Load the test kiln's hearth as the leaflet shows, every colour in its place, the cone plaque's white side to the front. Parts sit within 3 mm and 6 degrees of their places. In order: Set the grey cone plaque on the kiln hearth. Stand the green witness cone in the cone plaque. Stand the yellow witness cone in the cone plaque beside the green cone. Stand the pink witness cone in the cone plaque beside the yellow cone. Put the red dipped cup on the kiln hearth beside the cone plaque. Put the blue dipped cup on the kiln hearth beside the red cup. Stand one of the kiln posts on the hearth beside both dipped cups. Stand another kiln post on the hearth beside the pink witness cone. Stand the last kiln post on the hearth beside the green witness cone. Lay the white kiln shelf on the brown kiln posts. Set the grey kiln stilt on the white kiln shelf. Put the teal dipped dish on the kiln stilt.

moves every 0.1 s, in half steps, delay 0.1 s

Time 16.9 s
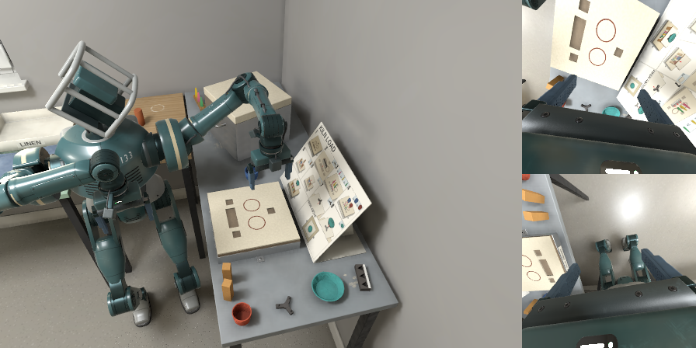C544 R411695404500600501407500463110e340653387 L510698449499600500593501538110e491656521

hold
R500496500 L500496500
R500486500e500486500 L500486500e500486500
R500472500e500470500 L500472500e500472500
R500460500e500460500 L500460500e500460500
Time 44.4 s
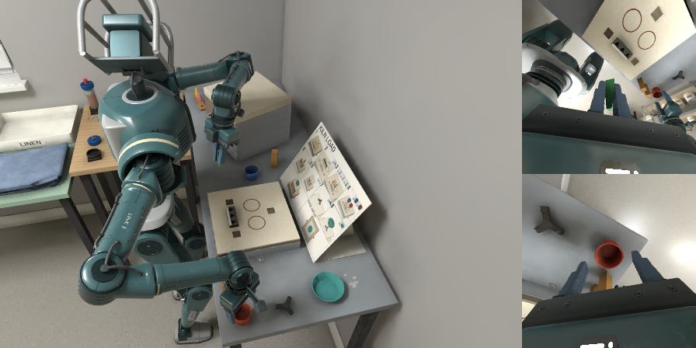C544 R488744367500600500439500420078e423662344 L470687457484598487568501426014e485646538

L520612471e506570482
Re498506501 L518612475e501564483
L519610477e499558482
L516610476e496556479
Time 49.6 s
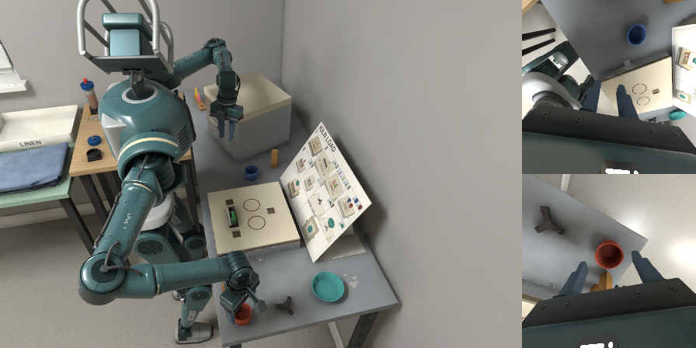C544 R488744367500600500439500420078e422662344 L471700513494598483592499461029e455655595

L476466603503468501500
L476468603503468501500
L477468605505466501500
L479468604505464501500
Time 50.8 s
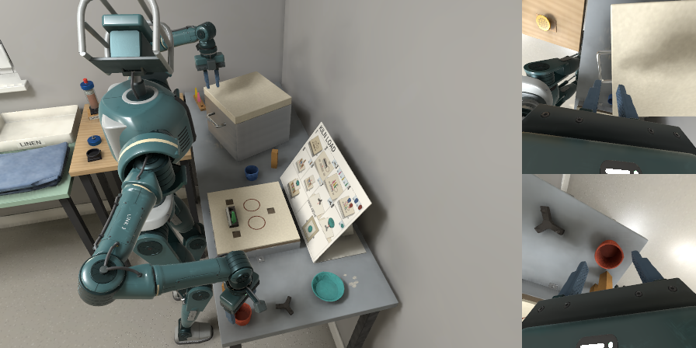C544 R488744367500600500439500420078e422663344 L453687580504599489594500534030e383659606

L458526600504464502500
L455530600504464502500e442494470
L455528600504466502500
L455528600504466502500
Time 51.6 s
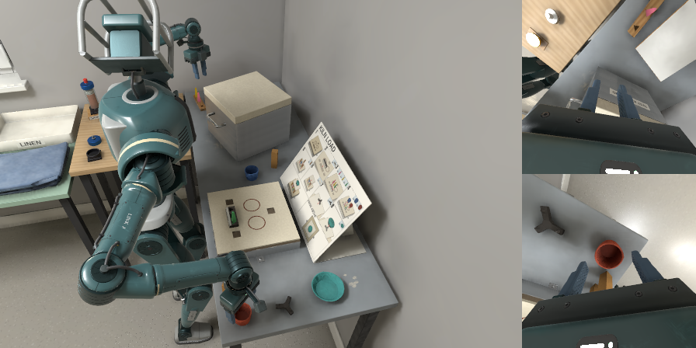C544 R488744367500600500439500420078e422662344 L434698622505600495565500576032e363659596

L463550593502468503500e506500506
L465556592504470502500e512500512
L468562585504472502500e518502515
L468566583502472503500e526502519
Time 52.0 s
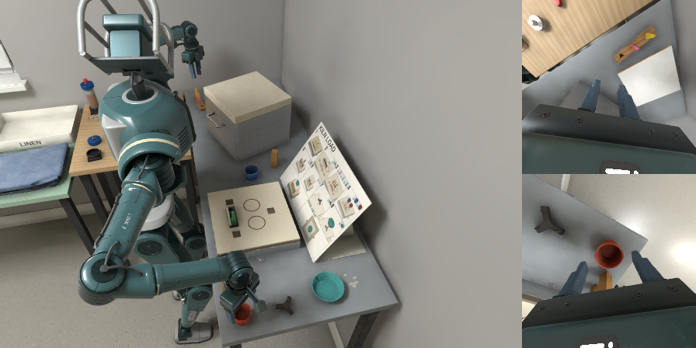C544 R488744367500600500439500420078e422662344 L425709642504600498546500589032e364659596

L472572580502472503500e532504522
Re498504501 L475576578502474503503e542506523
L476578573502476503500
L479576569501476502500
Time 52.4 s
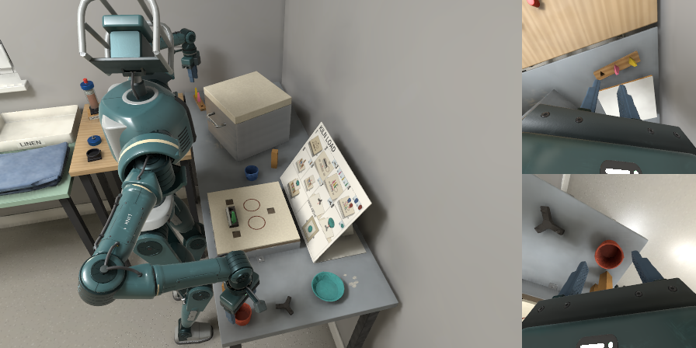C544 R488744367500600500439500420078e422663344 L418723659501600499527501596033e371660601

L483564557501480502500
L489546544503486501500
L497524525503494501500
hold
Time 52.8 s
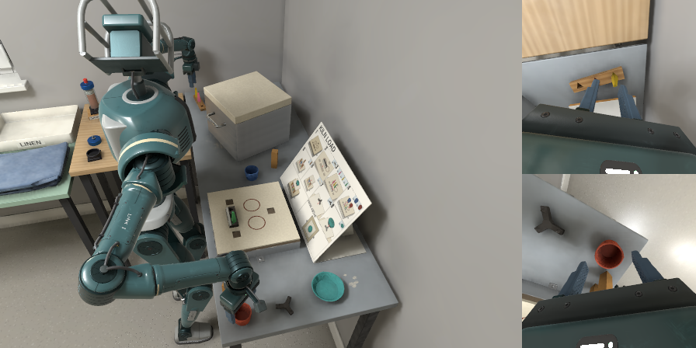C544 R488744367500600500439500420078e422663344 L414737671500600499513501599035e383661606

hold
hold
L500500500
L503502501
L514508508
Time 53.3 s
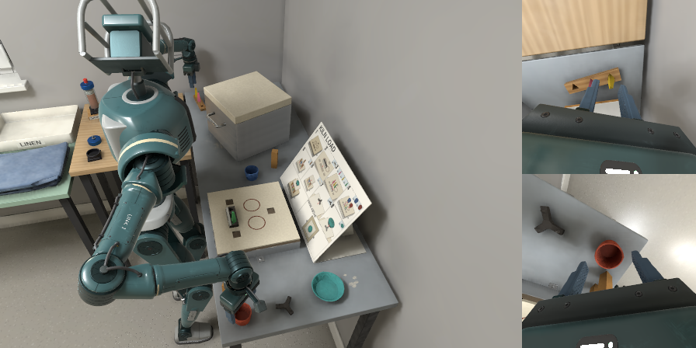C544 R488744367500600500439500420078e422663344 L414738672500600500512500599035e384661606

L523518514
L518532510
L507544503
L500550500
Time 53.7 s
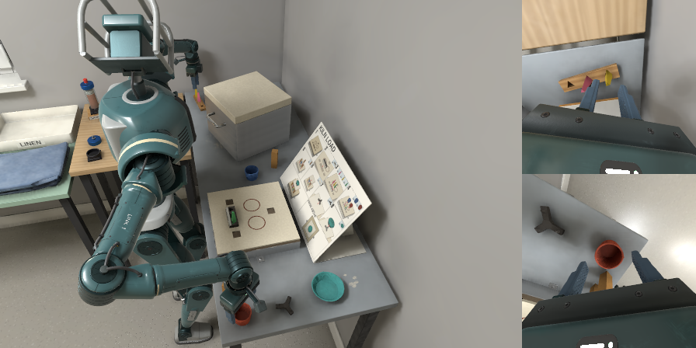C544 R488744367500600500439500420078e422663344 L417742674500600500512500599035e391661608

L498550501
L499544503
L501534502
L500520500
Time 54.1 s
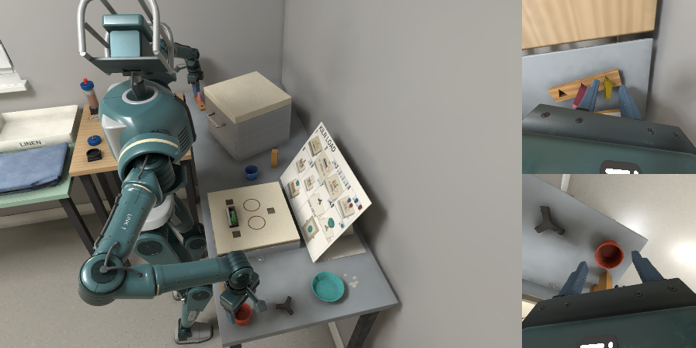C544 R488744367500600500439500420078e422663344 L417752674500600500512500599035e398663610

hold
hold
L500498500500500500494
hold
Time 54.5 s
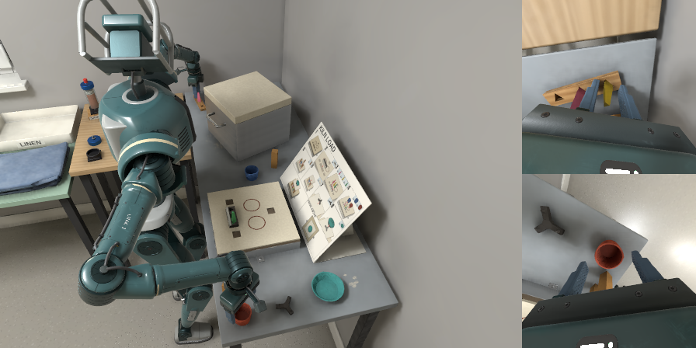C544 R488744367500600500439500420078e422663344 L417755674500600500512500599035e400664610

hold
L500500500500500500494
hold
L500500500500500500494
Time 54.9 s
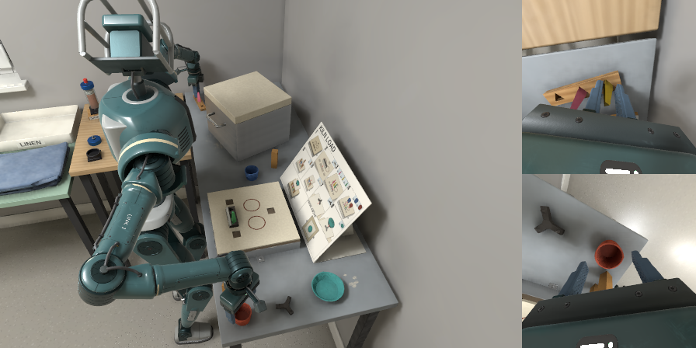C544 R488744367500600500439500420078e422663344 L417754674500600500512500599023e400664610

hold
L500500500500500500494
hold
L500500500500500500495
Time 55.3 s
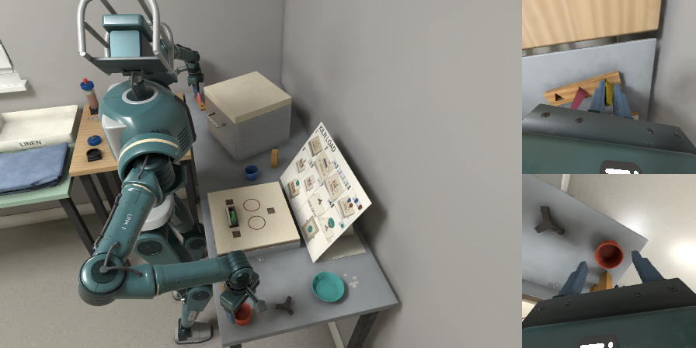C544 R488744367500600500439500420078e422663344 L417754674500600500512500599014e400664610

hold
L500500500500500500495
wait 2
L500484500
L498464497500502500500
L494440487500510500500
Re499500498 L491420477500518500500e419478482
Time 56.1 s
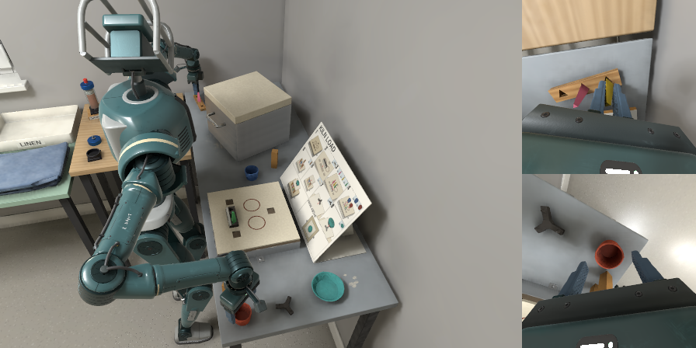C544 R488744367500600500439500420078e422663344 L417749674500600500514500599014e397663609

L486404473500524500500
L484396470500528500500
L483392468500532500500
L483392468498534501500
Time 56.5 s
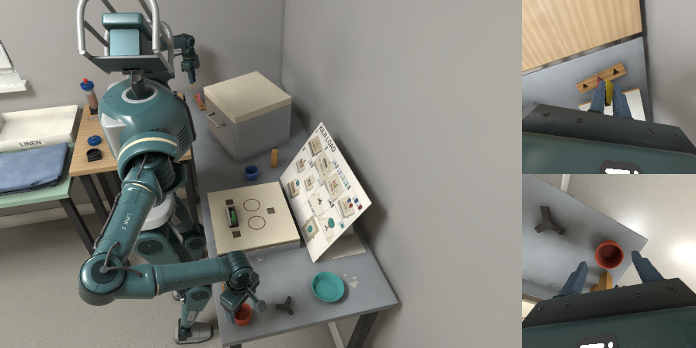C544 R488744367500600500439500420078e422663344 L414729668500600501531499595014e379659605

L487394463498536501500
L495398456498536501500
L506406445498538501500
L521414434498538501500
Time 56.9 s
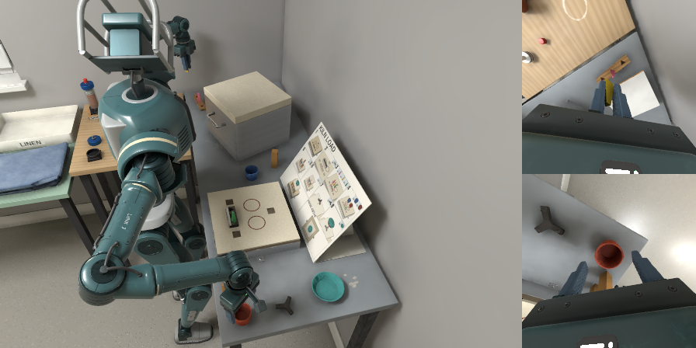C544 R488744367500600500439500420078e422663344 L412706660500600501554499584014e368656599

L539430422498538501500
L552450417497538499500
L564468412497540499500e498484497
Re503494498 L573482411497538499500e508488505
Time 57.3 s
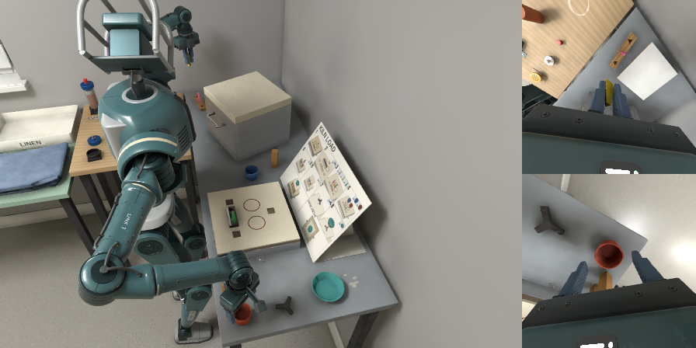C544 R488744367500600500439500420078e422663344 L422692641500600501578499563014e364653596

L576492409498538501500
L577494411497536499500
L575498412497534499500
L575496412497532499500
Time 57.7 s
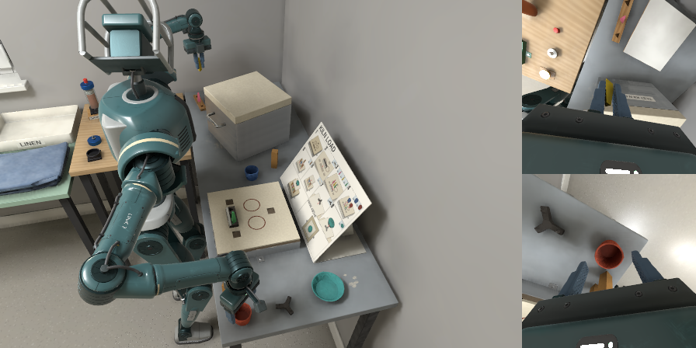C544 R488744367500600500439500420078e423662344 L436690625500600501590500544014e367652598

L574496413498530501500
L576494414500526500500
L576496414500516500500
L574496413
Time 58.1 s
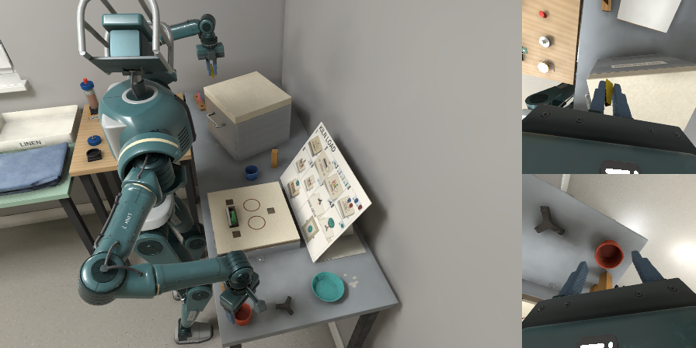C544 R488744367500600500439500420078e423662344 L452689607500600501597500525014e378653604

L574494413
L571494412
L569496409
Re499500498 L561496404499500498500e605510507
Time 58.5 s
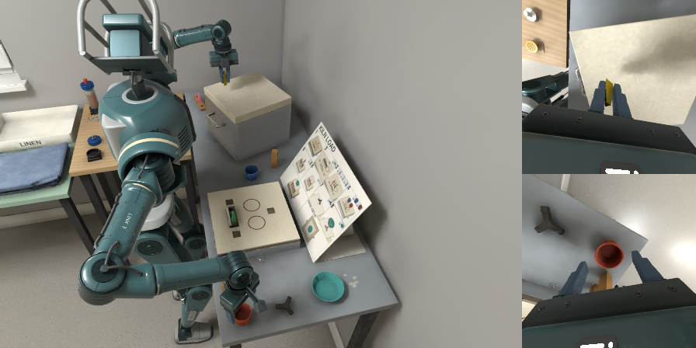C544 R488744367500600500439500420078e423662344 L467688588500600501597500524014e397657610

L549496400e599506498
L537496396e597504495
L518500391e590502490
L502502389e582496485
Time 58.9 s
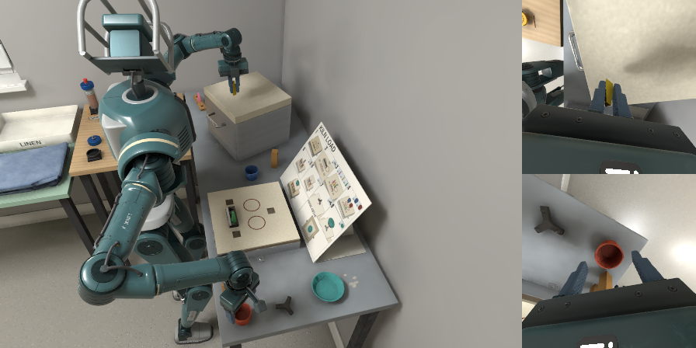C544 R488744367500600500439500420078e423662344 L477687566500600500597500524014e419659610

Re502496499 L488508388e576490479
L484514388e576482475
L486524392e581482467
L491532393e587486459
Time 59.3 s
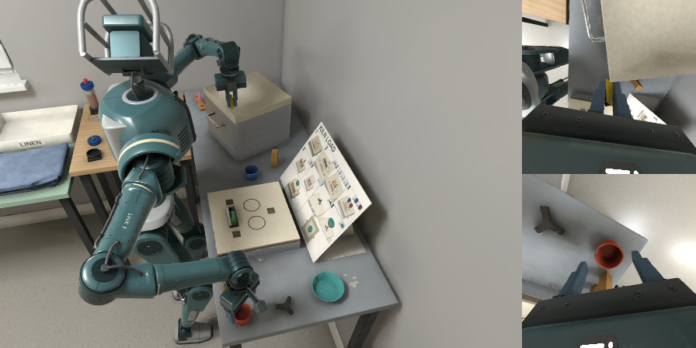C544 R488744367500600500439500420078e423662344 L475690542500600501597500524014e436657605

L496540397
L498546396
L501550398499500498500
L504552399
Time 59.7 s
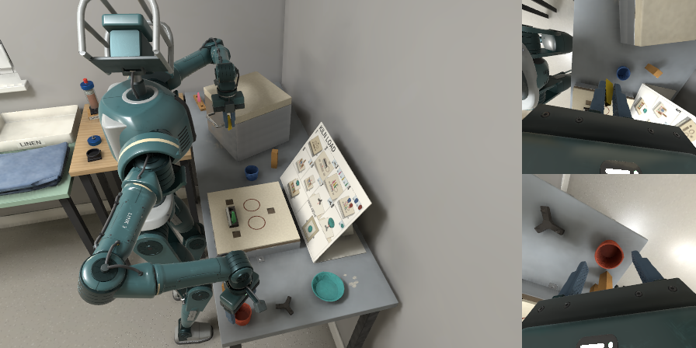C544 R488744367500600500439500420078e423661344 L474698520500600501597500524014e456656594

L507554400
L507554400
L506554403
L506554403
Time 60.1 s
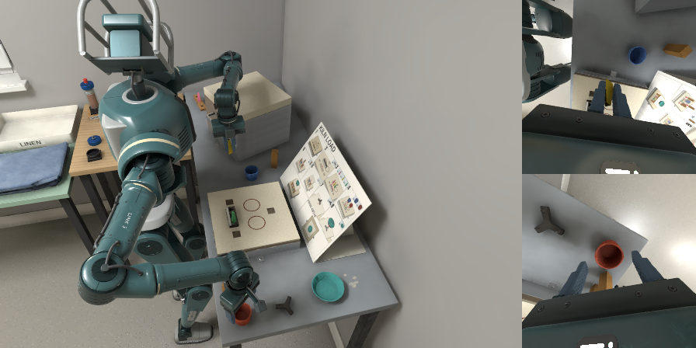C544 R488744367500600500439500420078e423661344 L475710499500600501597500524014e473661576

L508554402
L508554402e533522405
L508554402e525524403
L508554402
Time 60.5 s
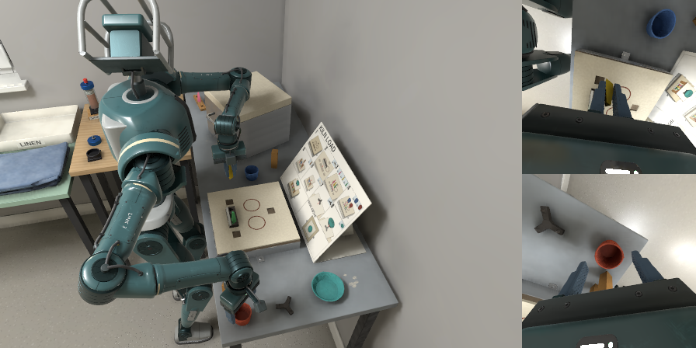C544 R488744367500600500439500420078e423661344 L476721478500600501597500524014e483667555

L506554403497502499500
L508552406e499540409
L507542423499500498500e495534426
L505532443e494524443
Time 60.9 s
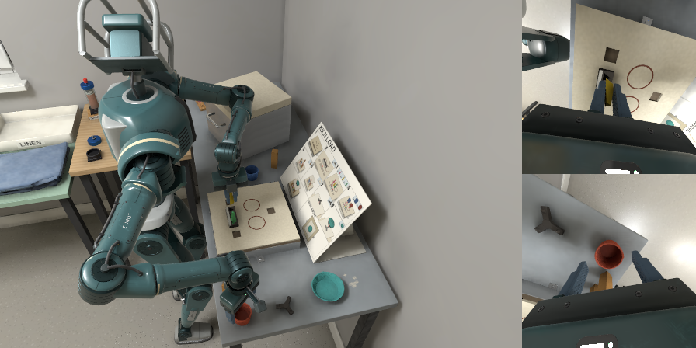C544 R488744367500600500439500420078e423661344 L477732457500600500597500523014e485674535

L505518469
hold
hold
hold
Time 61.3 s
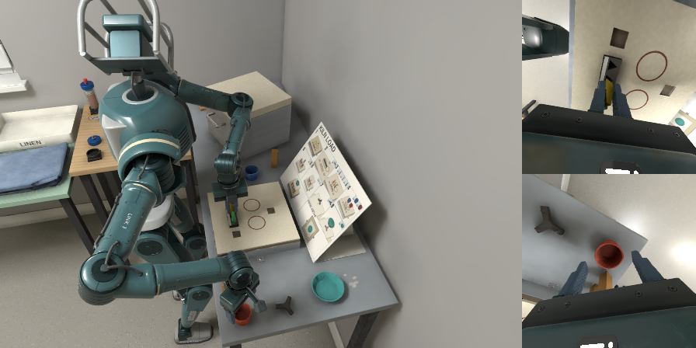C544 R488744367500600500439500420078e423662344 L477736452500600500597500524014e484678527

L501506502499500503500
L501512502500502504500
L501512502
L500510500
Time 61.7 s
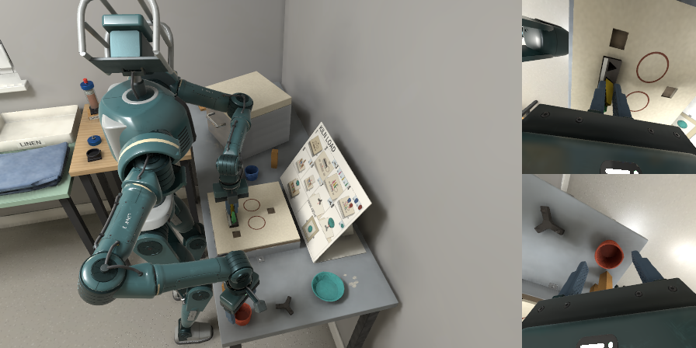C544 R488744367500600500439500420078e423662344 L477737452498600500597502523014e484678527

L500512500
L500514500
L500514500
L500514500
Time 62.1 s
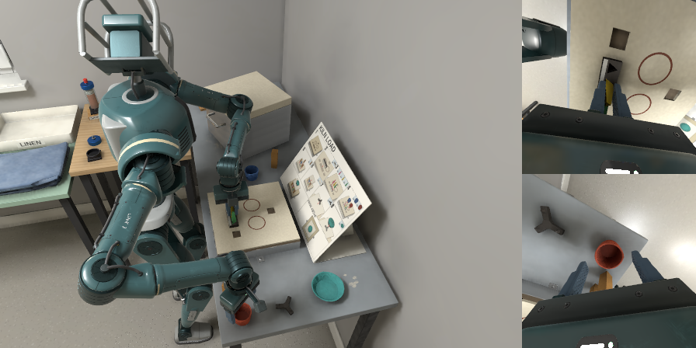C544 R488744367500600500439500420078e423662344 L477740452498600500597502523014e484680527

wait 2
L500500500
hold
L500500500500500500512
hold
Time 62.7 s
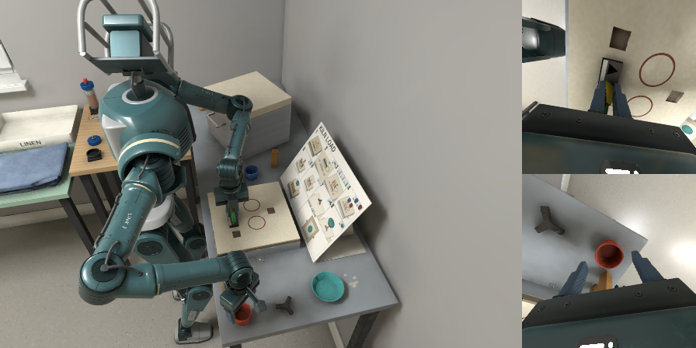C544 R488744367500600500439500420078e423662344 L477741452498600500597502523014e483681527

hold
hold
hold
hold
L500484500
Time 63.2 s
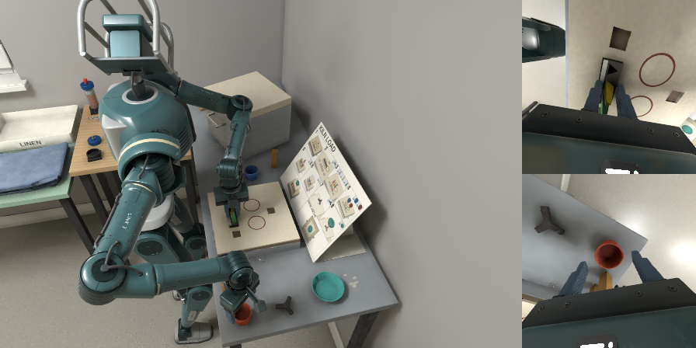C544 R488744367500600500439500420078e423662344 L477741452498600500597502523026e483681527

L501466502
L501456502
L499452503
L496440516
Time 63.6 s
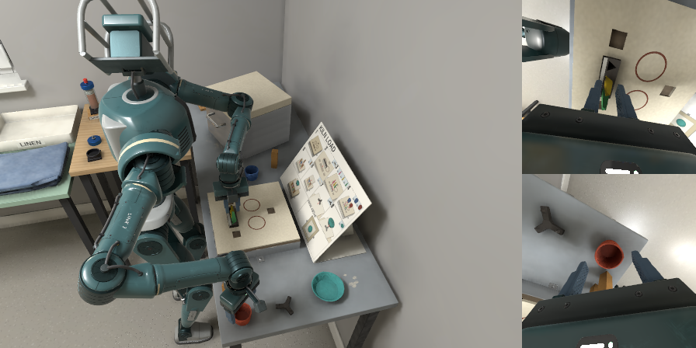C544 R488744367500600500439500420078e423662344 L478734452498600500597502523026e484678527

L491432536
L488430561
L483434580
L482438590
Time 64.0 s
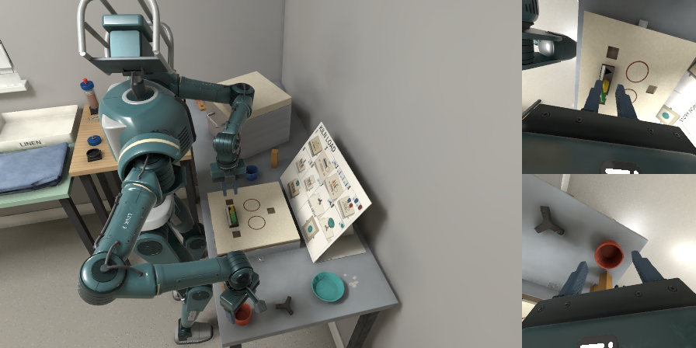C544 R488744367500600500439500420078e423662344 L476720462499600500597501523026e485672534

L484440594e492462591
L485446595501498502500e485442595
L486450600501496502500e475446597
L487456602501492502500e465464603
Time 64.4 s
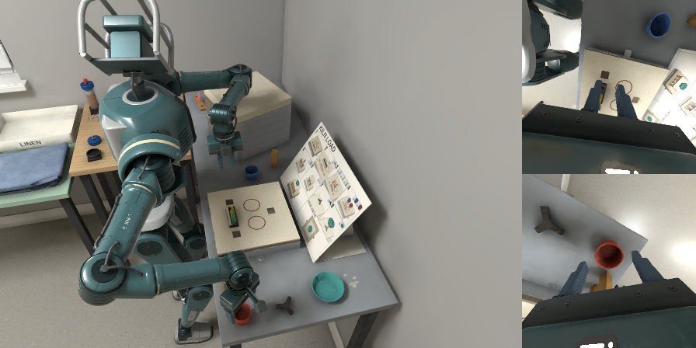C544 R488744367500600500439500420078e423662344 L472708482499600500597501523026e484664553

L491460604501488502500e454482605
L493468607501486502500e440488605
L495474608501484502500
L497476610501482502500
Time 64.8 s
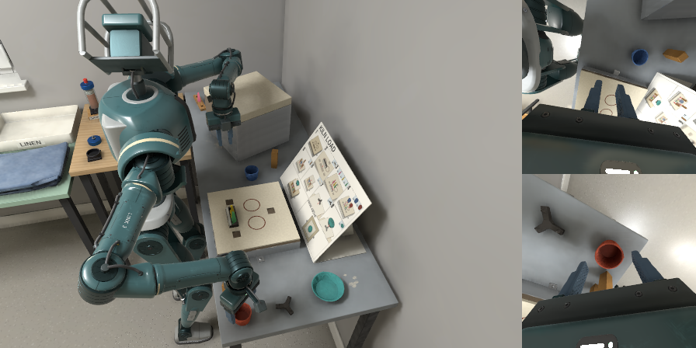C544 R488744367500600500439500420078e423661344 L470700504498600499595502531026e474658575

L497478610500482500503
L497478610500482500500
L498480609501482502500
L498480609503482501500
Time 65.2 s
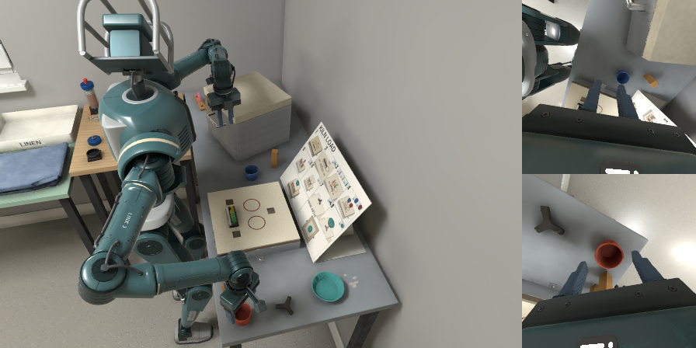C544 R488744367500600500439500420078e423661344 L470695527499600499590502544029e454658596

L498480609502480499500
L497480610500480500500
L494482609501480502500
L489484609503480501500
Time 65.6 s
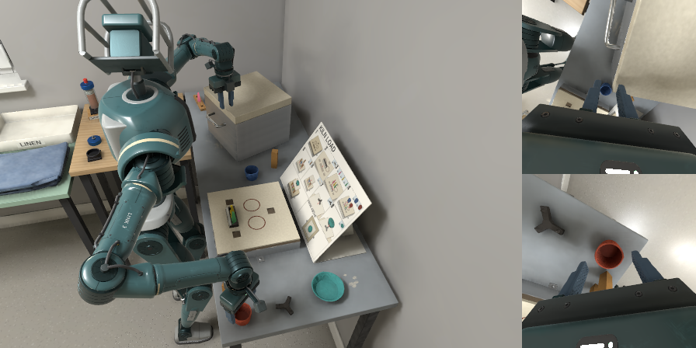C544 R488744367500600500439500420078e423661344 L469691550499600499583502556029e429658608

L482488609502478499500
L474492607500478500500
L466496605500478500500
L459502602502478499500
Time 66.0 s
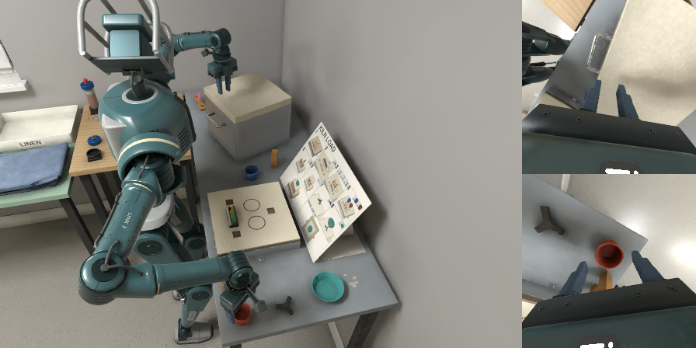C544 R488744367500600500439500420078e423661344 L465688574499600498573502568029e406657610

L453506599503478501503
L445512594501480502500e409496478
L440514590500480500500e412498471
L437516590502478499500e417500468
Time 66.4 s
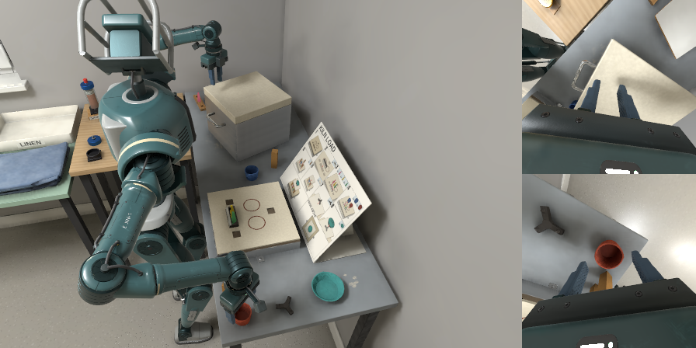C544 R488744367500600500439500420078e423661344 L454690595499600499561502579032e386656607

L435518589502478499500e428498466
L436522588500480500500e438496467
L438526587501480502500e450498472
L442532589501480502500e466498479
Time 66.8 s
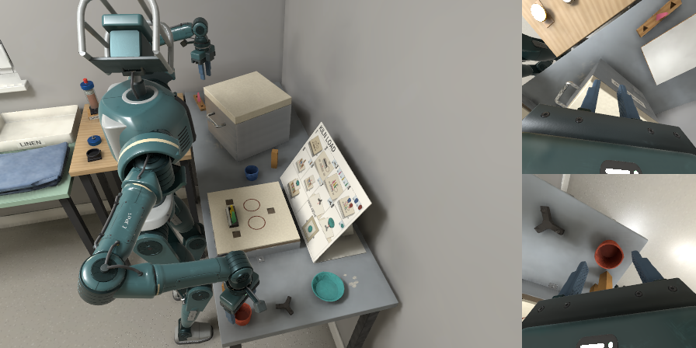C544 R488744367500600500439500420078e423661344 L440694613500600499549501587032e370656600

L446540589500480500500e476498484
L454550586502480499500e484496489
L460560585503480501500e496500498
L467568581501482502500
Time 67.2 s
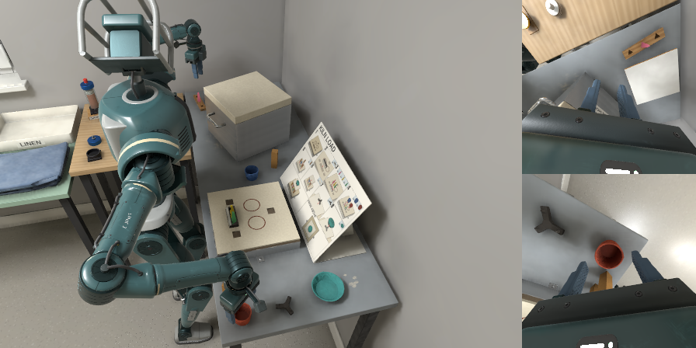C544 R488744367500600500439500420078e423661344 L429703632500600499535501594032e364655596

L477574577500482500500
L482580574502482499500
L487584571502484499503
L489586567503486501500
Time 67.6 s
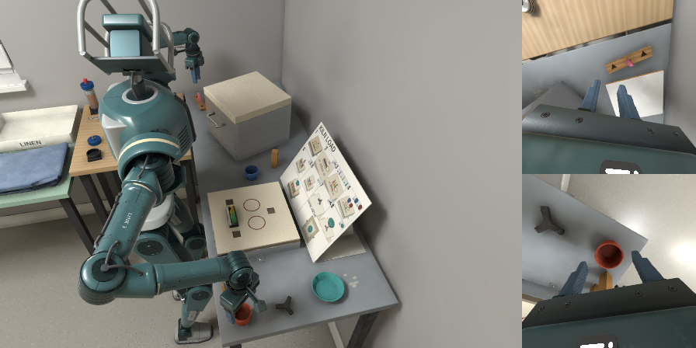C544 R488744367500600500439500420078e423661344 L424719648500600499522501598032e367656598

L493584565503486501500
L496570554502488499500
L498550539500492500500
L500526519500496500500
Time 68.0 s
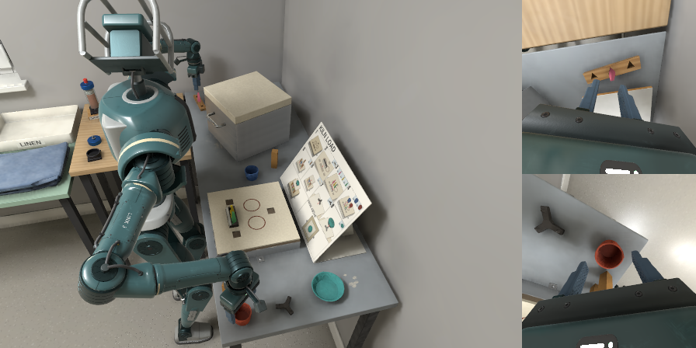C544 R488744367500600500439500420078e423661344 L422736661500600500513500599035e377658604

L503508505
hold
hold
hold
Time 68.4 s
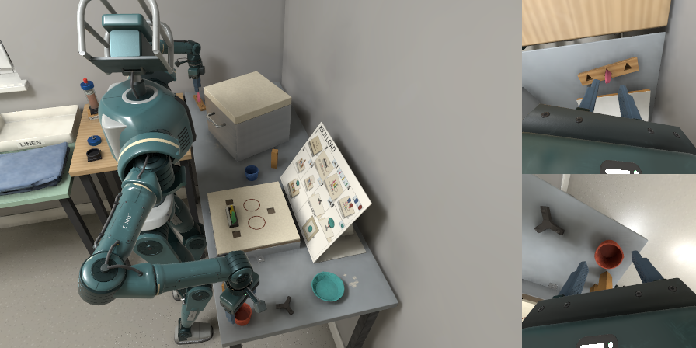C544 R488744367500600500439500420078e423661344 L422738663500600500512500599035e380658605

hold
L502522499
L503546501
L504558500
L500558500502500499500
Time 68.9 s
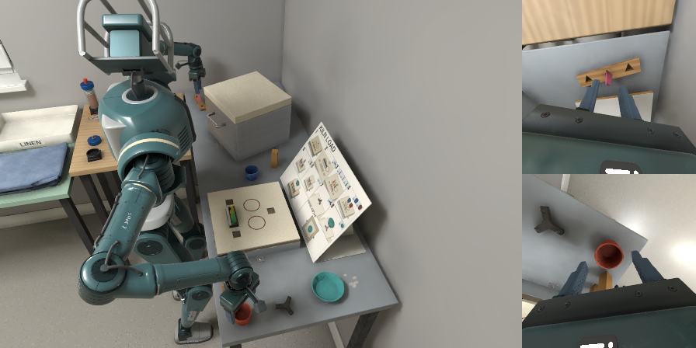C544 R488744367500600500439500420078e423661344 L422742662500600500512500599035e382659606

L500552500
L500544500
L500526500
hold
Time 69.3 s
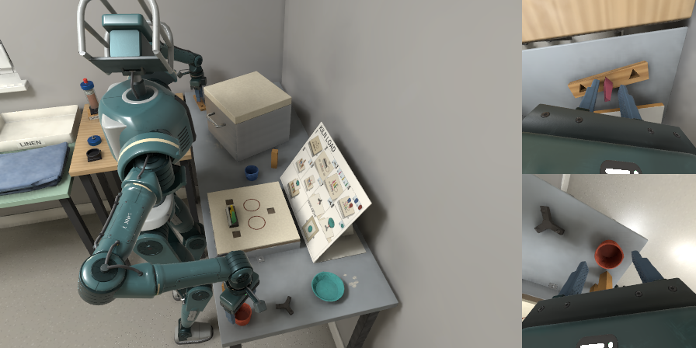C544 R488744367500600500439500420078e423661344 L422754662500600500512500599035e388660608

hold
L500498500500500500494
hold
hold
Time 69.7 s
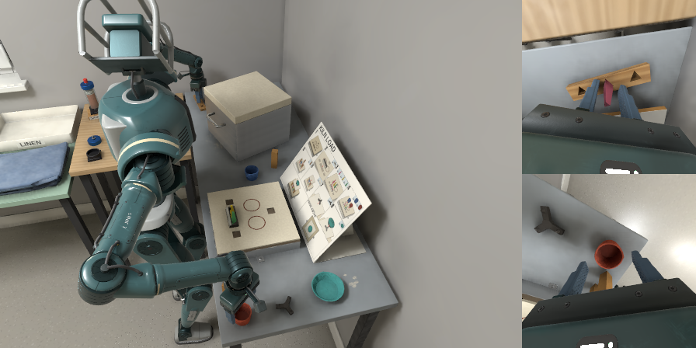C544 R488744367500600500439500420078e423661344 L422755662500600500512500599035e388660608

L500500500500500500494
hold
L500500500500500500494
hold
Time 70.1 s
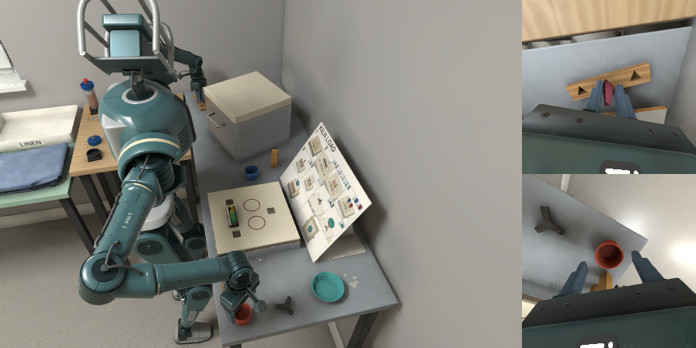C544 R488744367500600500439500420078e423661344 L422755663500600500512500599023e388660608

L500500500500500500494
hold
L500500500500500500495
hold
L500500500500500500495
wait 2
L500484500
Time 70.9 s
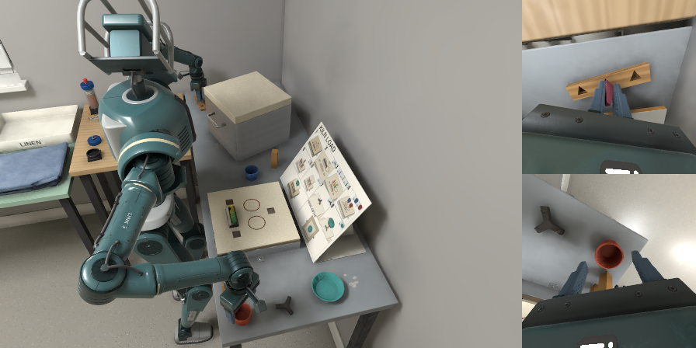C544 R488744367500600500439500420078e423661344 L422755663500600500512500599014e388660608

L499464498
L500440488e456494485
L501422478e443494479
L501404471500504500500e441494475
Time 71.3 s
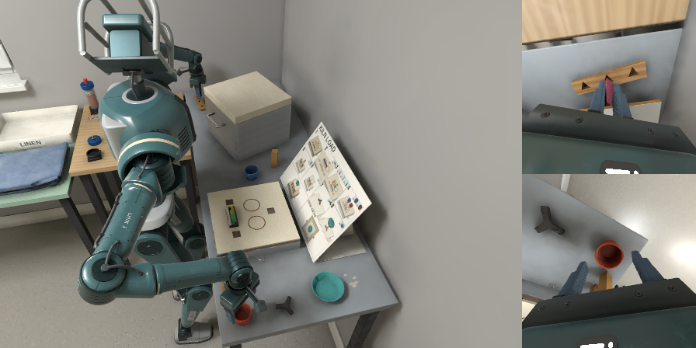C544 R488744367500600500439500420078e423661344 L422748662500600500512500599014e383659606

Re500502500 L502396468500510500500
L503394466500514500500
L505394462498518501500
L511398456498522501500
